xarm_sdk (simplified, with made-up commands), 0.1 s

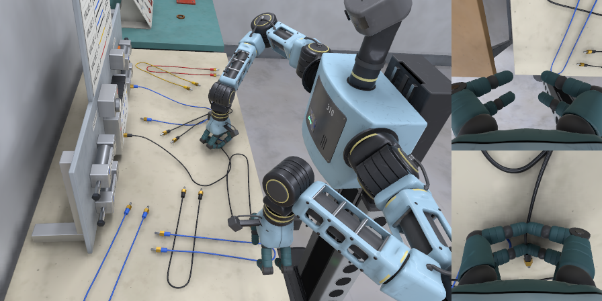R 330 -278 -9, 0 0 -100, 83 56 0, 0, tips 19 -5 108, 19 6 108, -19 5 108, -19 -5 108. L 313 305 192, 0 0 -100, 0 -100 0, 36, tips 19 26 111, 19 -26 110, -19 -26 110, -19 26 110. Base. Camera 523 717 842, -17 -74 -65, -99 13 11
right.set_servo_cartesian([330.3, -278.3, -9.3, 179.9, 0.1, 124.1])
right.set_gripper_position(0)
right.move_thumb(18.6, -5.1, 107.6)
right.move_index(18.6, 6.1, 107.5)
right.move_middle(-18.6, 4.9, 107.5)
right.move_ring(-18.6, -4.9, 107.5)
left.set_servo_cartesian([313.5, 305.1, 191.6, -179.9, -0.1, 0.1])
left.set_gripper_position(271)
left.move_thumb(18.6, 26.2, 110.6)
left.move_index(18.6, -25.6, 109.9)
left.move_middle(-18.6, -25.6, 109.9)
left.move_ring(-18.6, 25.6, 109.8)
base.move(0.0, 0.0, 0.0)

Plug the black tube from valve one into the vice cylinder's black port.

right.set_servo_cartesian([329.8, -279.5, -6.7, 180.0, 0.0, 123.6])
right.set_gripper_position(2)
right.move_thumb(18.6, 7.9, 95.7)
right.move_index(18.6, -13.7, 87.2)
right.move_middle(-18.6, -14.5, 87.2)
right.move_ring(-18.6, 14.1, 87.1)
left.set_servo_cartesian([313.6, 304.9, 191.7, -179.9, -0.1, 0.1])
left.set_gripper_position(272)
left.move_thumb(18.6, 26.1, 110.1)
left.move_index(18.6, -26.1, 110.0)
left.move_middle(-18.6, -26.1, 110.0)
left.move_ring(-18.6, 26.2, 109.9)
